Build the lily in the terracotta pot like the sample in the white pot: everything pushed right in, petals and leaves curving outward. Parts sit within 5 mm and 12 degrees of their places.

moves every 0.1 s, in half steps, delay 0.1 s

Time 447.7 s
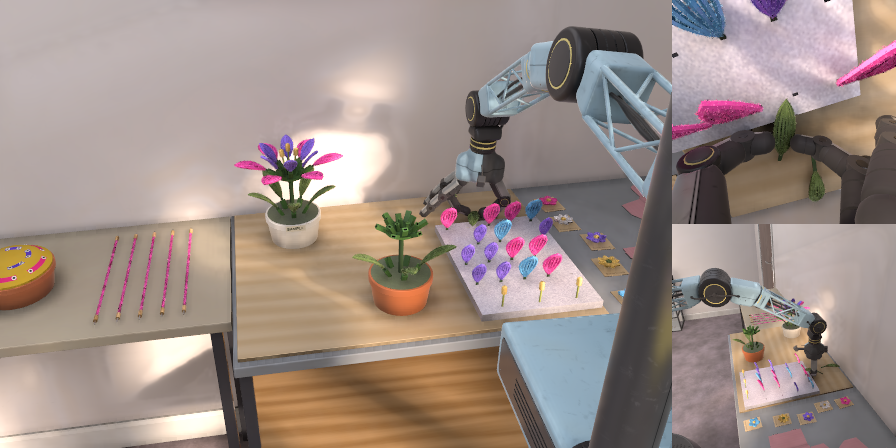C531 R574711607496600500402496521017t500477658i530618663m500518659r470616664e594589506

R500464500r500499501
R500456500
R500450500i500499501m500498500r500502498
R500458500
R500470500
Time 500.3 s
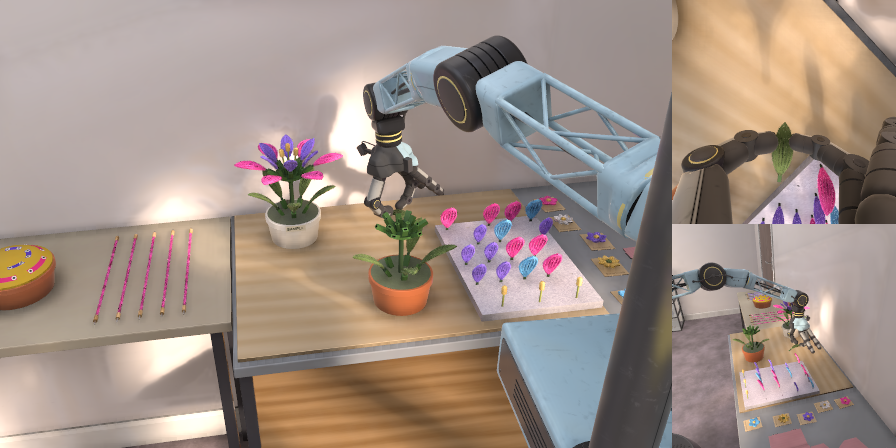C531 R524701596508600498576495565013t500480659i530624658m500516662r470624657e549591494

Rm500498498r500496503
R500496500
R500478496501498503500i500498502r500498502
R496456489504498506500m500498499r500496503e490434483
R487442479510498511500e483398470
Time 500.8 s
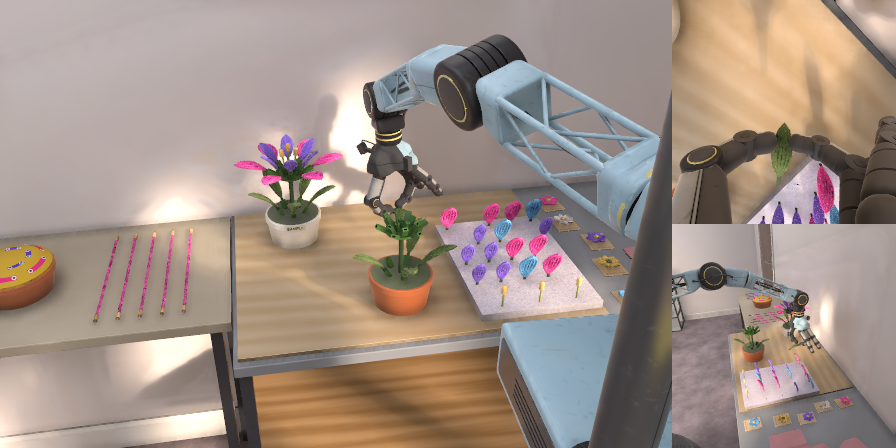C531 R524700596507600498576496565013t500480658i530621660m500516660r470620661e549589494

R480440467513496515500e485380460
R477442459514496517500e495376456
R472444450515496520500e503378453
R464452443517494521500e511384450
R459456436517494521500
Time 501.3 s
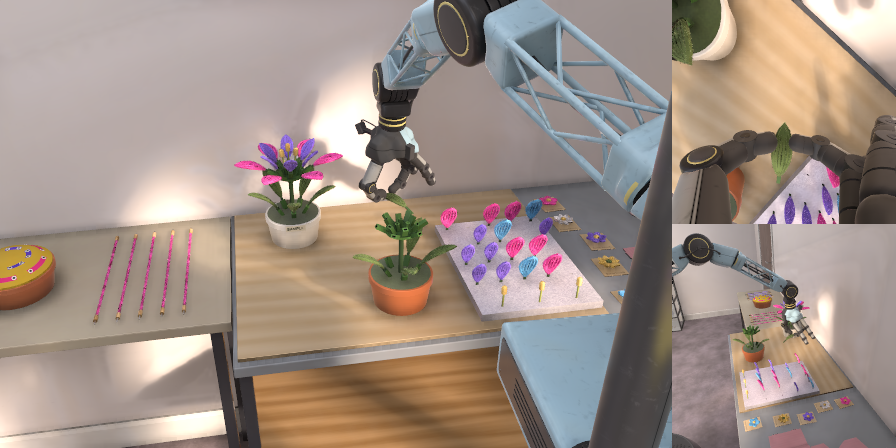C531 R519685588493599510574499567013t500480658i530619662m500516660r470616664e547559484

R454458425519494522500
R452460415522494525500
R458472418520494524500
R468484429517496521500
R473494438514496517500
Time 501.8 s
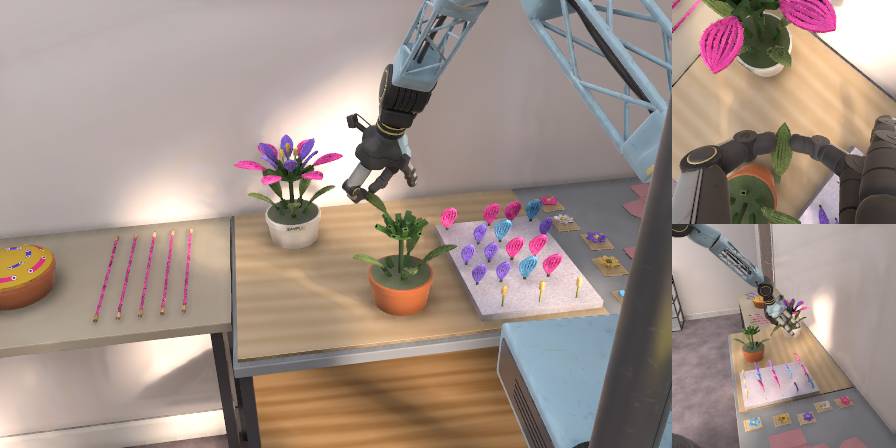C531 R507675569473592527570500571013t500480658i530619662m500516660r470616664e557532472

R478498442514496517500
R490508448511496514500
R503520453510496511500
R505524459507498510500
R509522469503498508500
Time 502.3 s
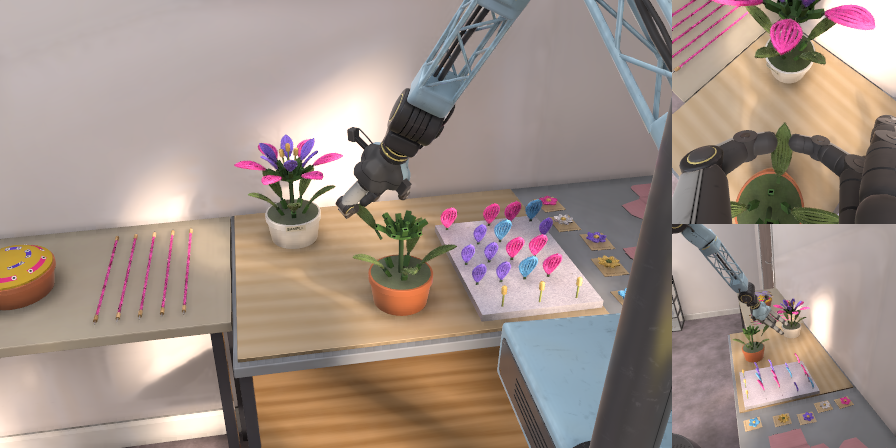C531 R502676554461584537568499573013t500480658i530619662m500516660r470616664e577527476

R510518483
R505514493
R502506496
hold
hold
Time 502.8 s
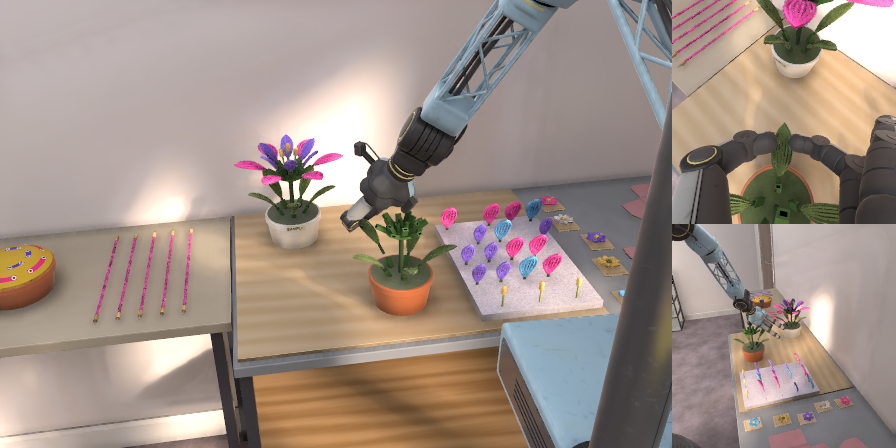C531 R504680550458582538567500574013t500480658i530619662m500516660r470616664e587531481

hold
hold
hold
R505504498
R509508495
R510510493
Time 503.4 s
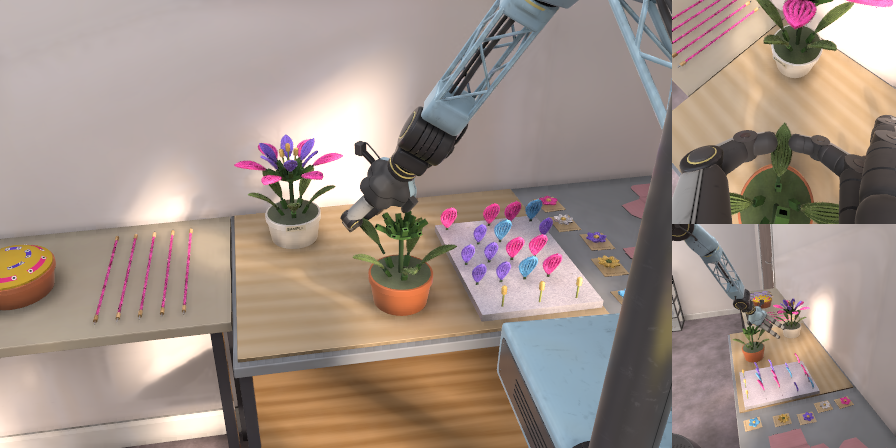C531 R504680550458582538567500574013t500480658i530619662m500516660r470616664e588531481

R506508496
R503506497
R503506497
R503504497
hold
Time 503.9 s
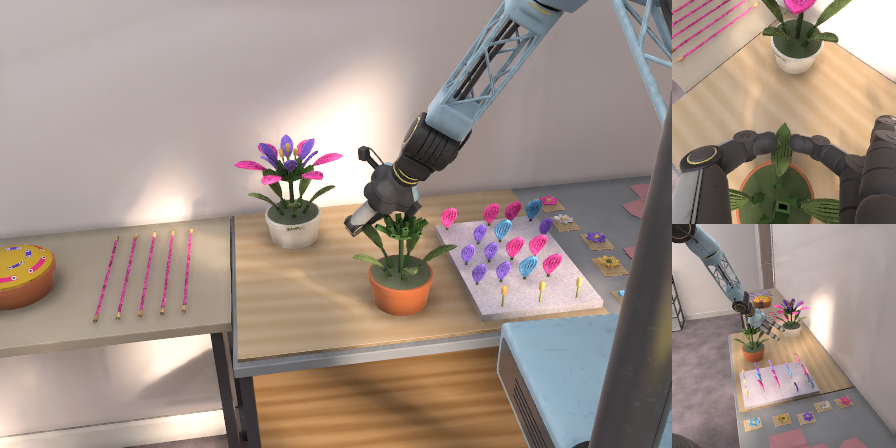C531 R506682549458582538567500574013t500480658i530619662m500516660r470616664e590532482

hold
hold
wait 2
R501502498498500495500
R499502497495500487500
R497500497494500484500
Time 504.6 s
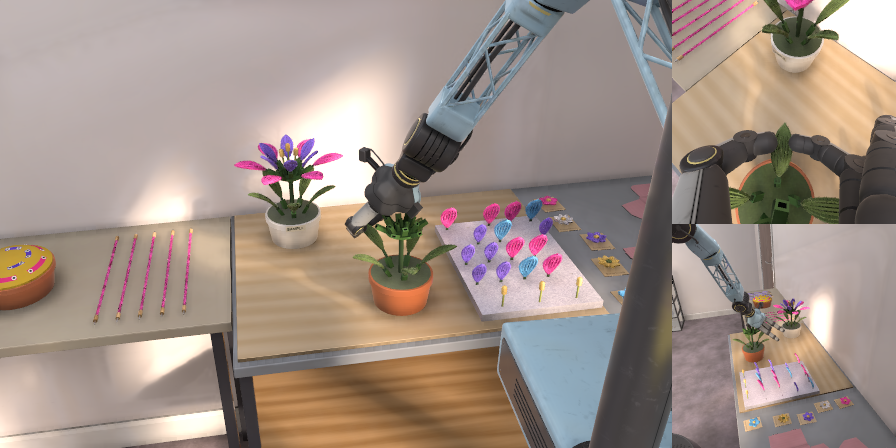C531 R506683548459583537567500574013t500480658i530619662m500516660r470616664e588532482

R500498496491500485500
R509498495489502486500
R509496495490502489500
R506500492491500490500
R509502495491500490500
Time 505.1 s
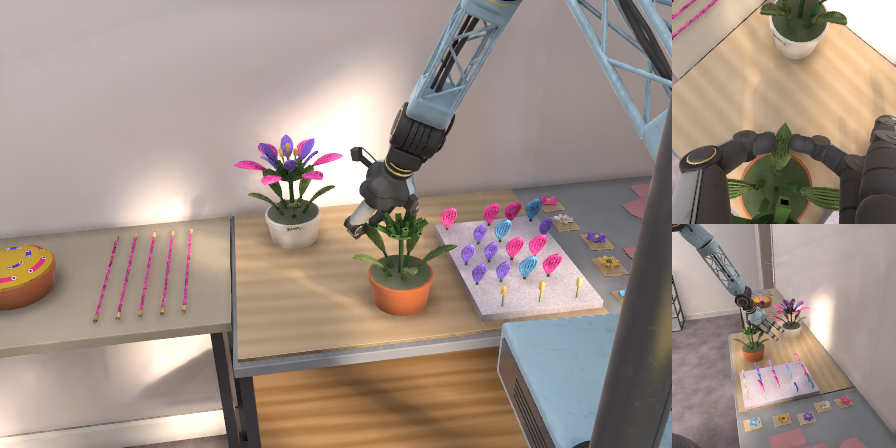C531 R507683547468590531567499574014t500479658i530619662m500517660r470616664e566526471

R507502494493500490500
R502504495494500493500
R504506495496500494500
hold
hold
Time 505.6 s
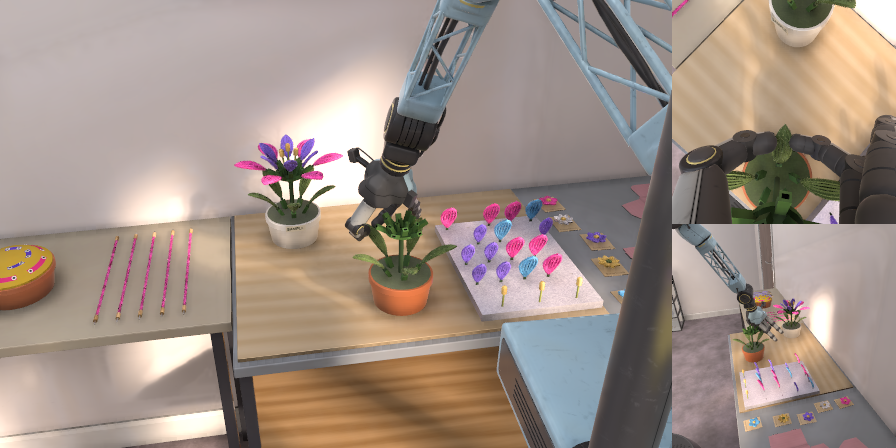C531 R508683546474593525567498574015t500479658i530619662m500517660r470616664e556526466

hold
hold
hold
hold
Rt500501499m500499499
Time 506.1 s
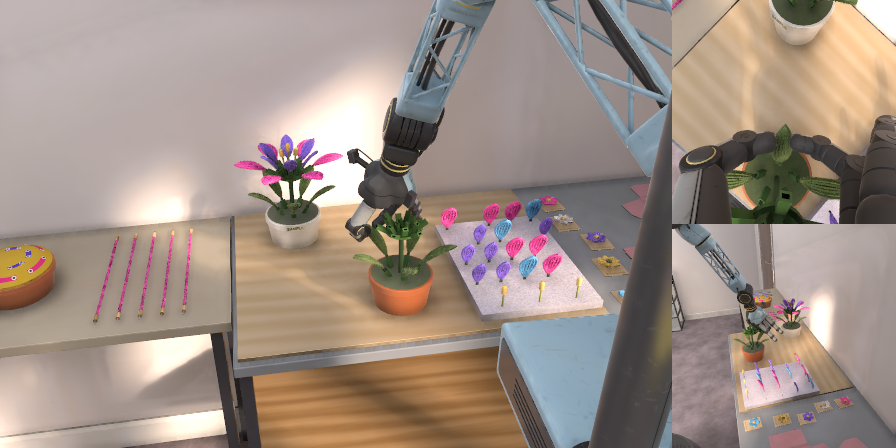C531 R508684545475594525567498574015t500479658i530619662m500517660r470616664e555526466

Rt500499500i500501500m500499500
Ri500501500m500501500
Rt500499500
Rt500499500m500502500
Rt500498500i500499501m500502500
Rt500495500m500506500
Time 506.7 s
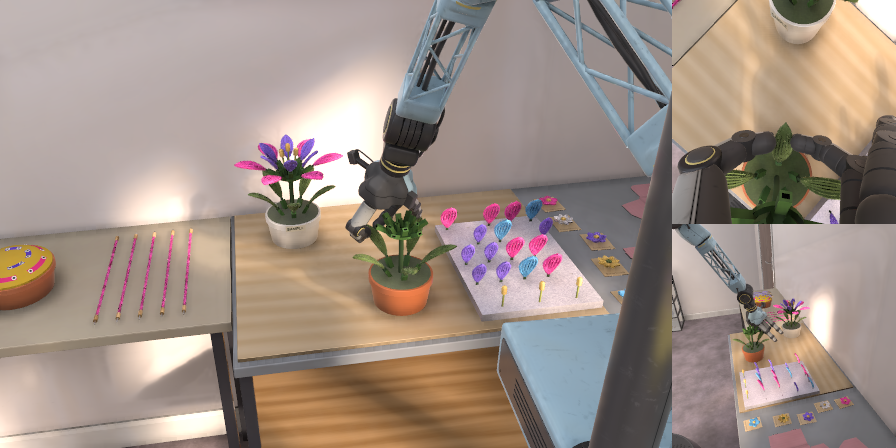C531 R509684545475594525567498574017t500478658i530619662m500518661r470616664e555527466

Rt500493500i500503498m500507500r500504497
Rt500495500i500504496r500506495
Ri500505496r500507494
Ri500505496
Rr500503497
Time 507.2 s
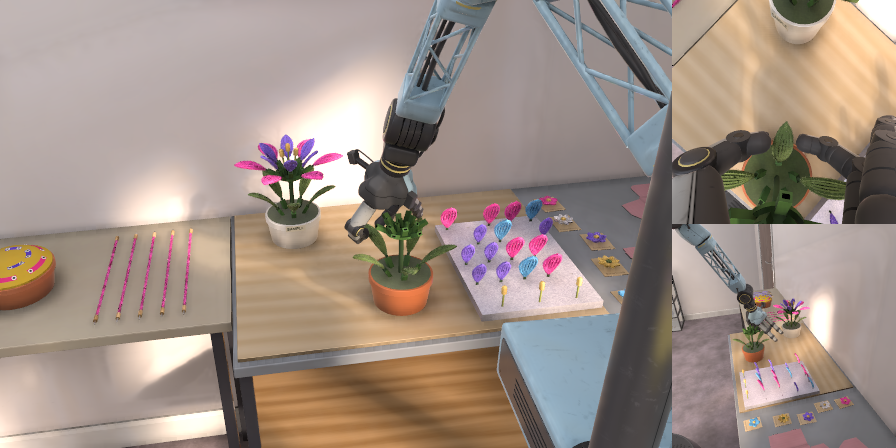C531 R508684545475594525567498574030t500472658i530620662m500525661r470620661e555527466

Rr500502498
hold
R500498500i500501499
R499494502
R497488503
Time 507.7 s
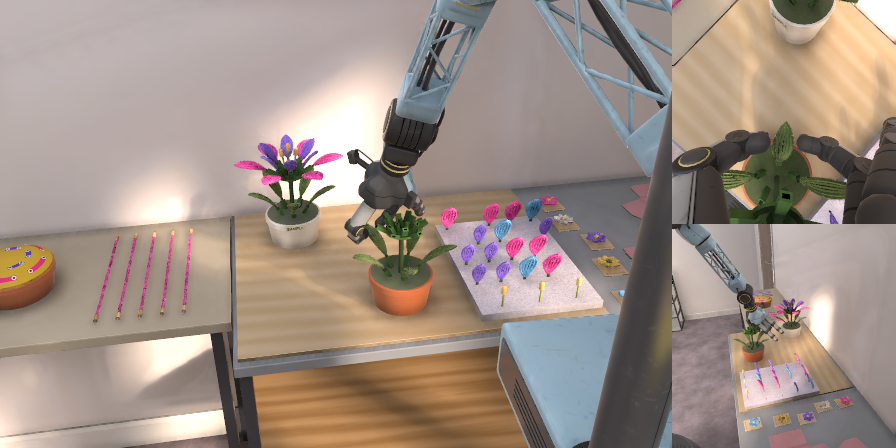C531 R508684545475594525567498574031t500471658i530624657m500526661r470624657e555527466

R493480506
R492474508
R494472508
R495476507
R497484503
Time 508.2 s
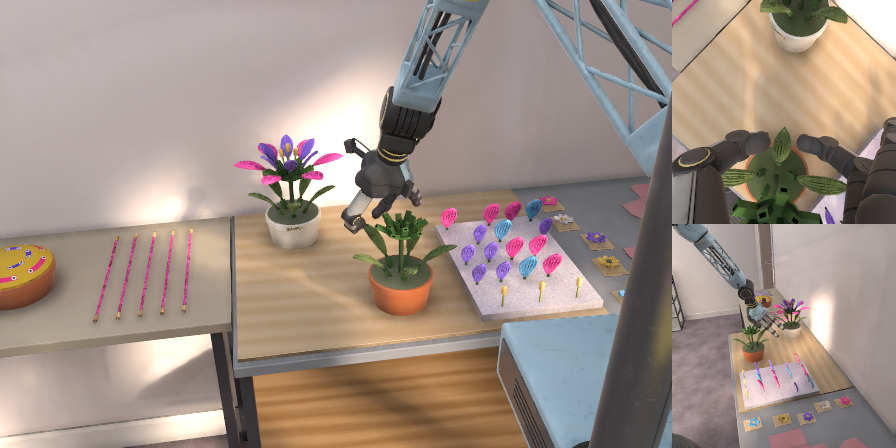C531 R507678547475594525567498574031t500471658i530625657m500526661r470624657e554524463

hold
R501498503
hold
hold
hold
Rt500498503m500503502
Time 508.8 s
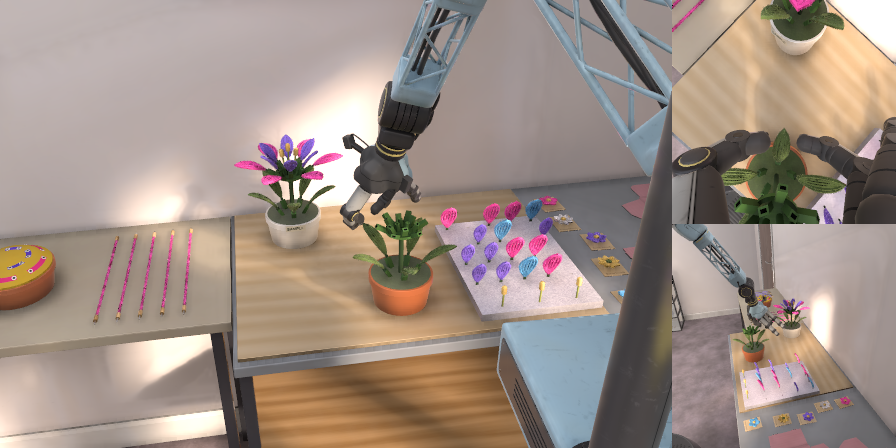C531 R506677547475594525567498574031t500471658i530625657m500526661r470624657e553524462

Rt500488511m500516512
Rt500462520m500540519
Rt500446517m500550516
Rt500450508m500544507
Rt500467499m500525500
Rt500484497m500515498
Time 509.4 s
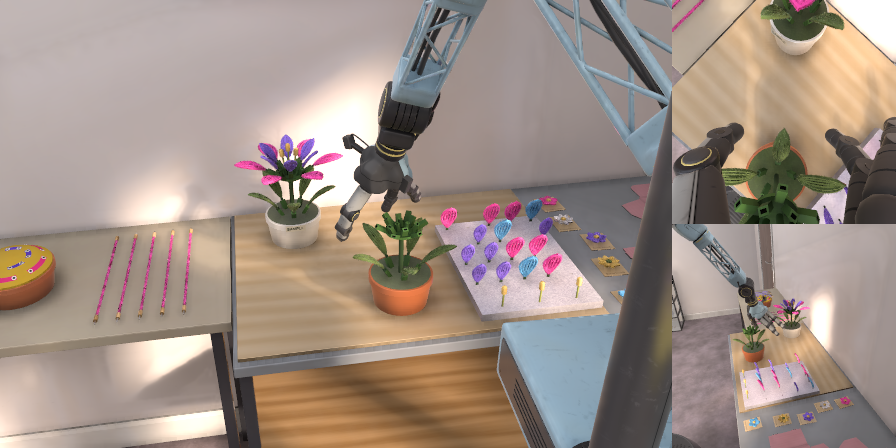C531 R506677547475594525567498574128t500424680i530625657m500575681r470624657e553524462

Rt500493498m500508498
Rt500497499
R502492505500504504500t500502499m500497499
R505478513500512509500t500506500m500492500
R517470525500524515500t500509500m500489500e531486503
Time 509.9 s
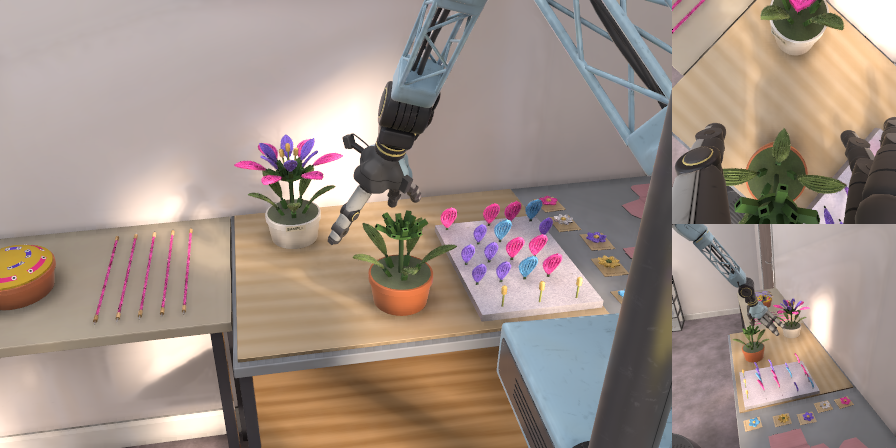C531 R506676548474593525568499573152t500409676i530625657m500589678r470624657e554523462

R530472531498538525500t500510500m500489500e552484512
R546478534495546531500t500510499m500490499e573486523
R559486530494546532500t500508499m500490499e586488527
R561488525493544532500t500507499m500489499e588492528
R566494518488546532500t500506499m500489500e582494523
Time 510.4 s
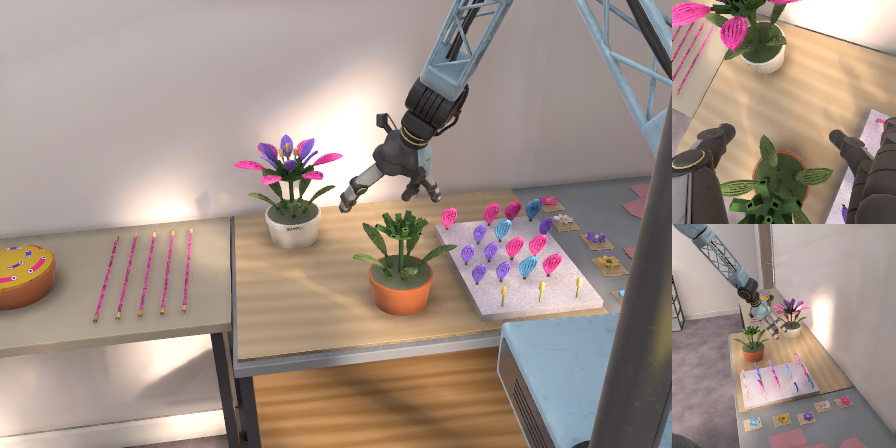C531 R515670556465588533586517548126t500422676i530625657m500572678r470624657e568520466

R575494514484548532500t500507500m500489501e581494519
R582498508479550532500t500508500m500489501e580496516
R590500498474554534500t500509500m500488500e575494509
R594506489470556533500t500509500m500488500
R596510477467556531500t500509500m500489500
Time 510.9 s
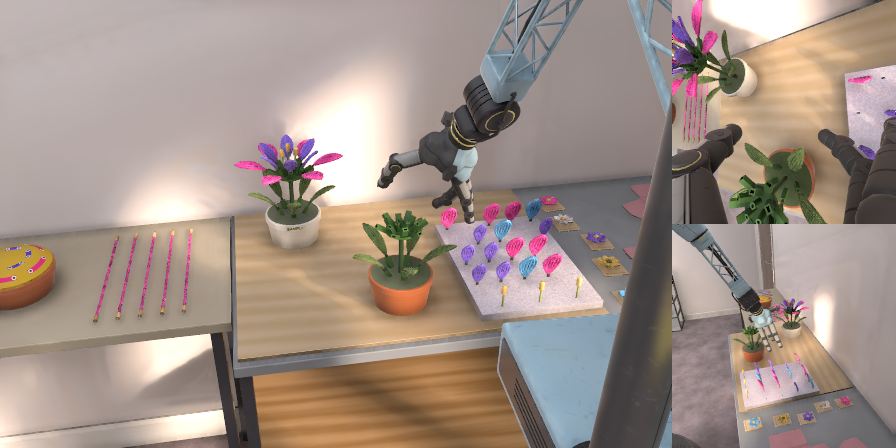C531 R535669559456582537588547501100t500432676i530625657m500556678r470624657e588518470

R591512468464554528500t500509500m500489500
R587518457461554524500t500509500m500489500
R581522451459554519500t500510500m500488500
R573526445457552514500t500510500m500488500
R563532442456552511500t500510500m500488500
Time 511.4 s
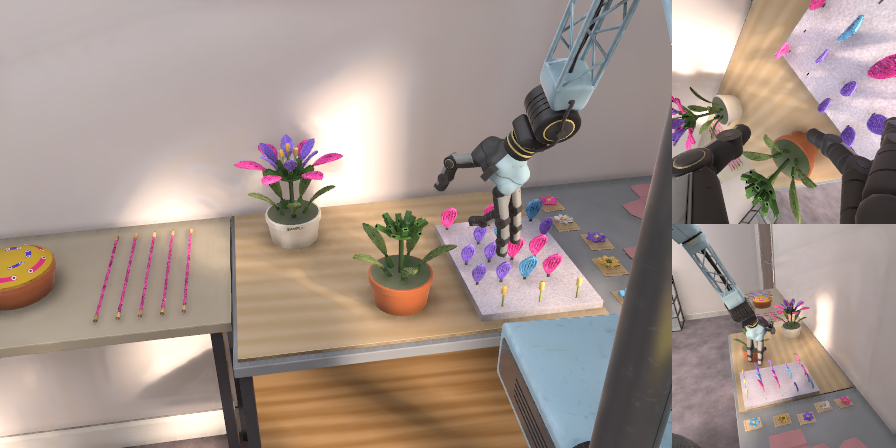C531 R556672551454582534564557449075t500443676i530625657m500541678r470624657e600516469

R549542439456550507500t500510500m500488500
R538548440455548502500t500511500m500488500
R522554446461540498500t500512500m500494500
R507558459469532495500t500512500m500494500
R496552479482518496500t500512500
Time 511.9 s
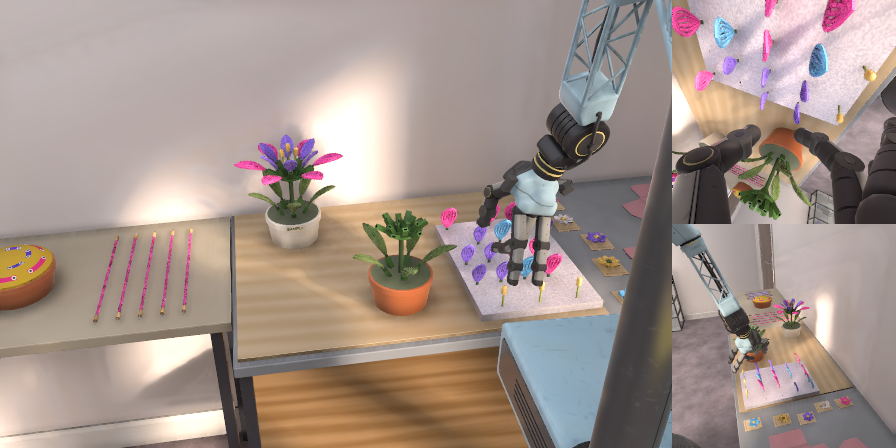C531 R570684534460590519524530408041t500458676i530625657m500523678r470624657e595518471

R492538494t500512500m500497500
R496522500498502499500t500513500
Rt500501499i500499501m500497499r500500501
Rt500499499i500498502m500498499r500499502
Rt500502500i500500499m500499500r500500501
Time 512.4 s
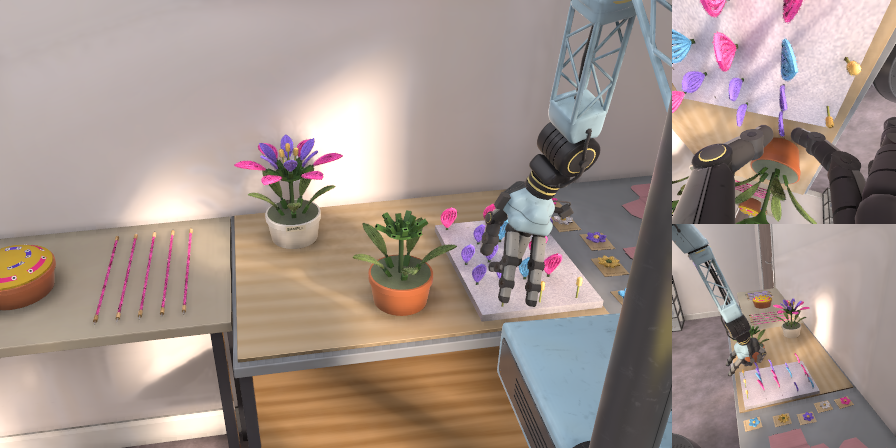C531 R570692532463592515515522404023t500473676i530625657m500520678r470624657e592523475

Rt500504500m500501500
Ri500501499
Rt500505500r500501499
Rt500500499i500503497m500499500r500499500
Rt500499500i500502498r500498501
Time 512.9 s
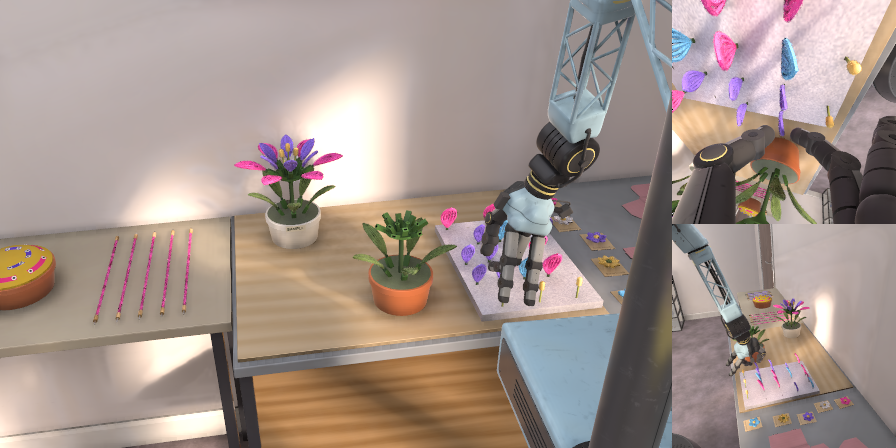C531 R570692532463592515516522404020t500476676i530622660m500519678r470624657e591523475

Rt500501500i500502498m500500501r500501499
Rt500500501m500499500r500501500
Rt500501500i500503498r500499501
R498502499i500504496m500501500r500501500
R496510500t500502500m500501500
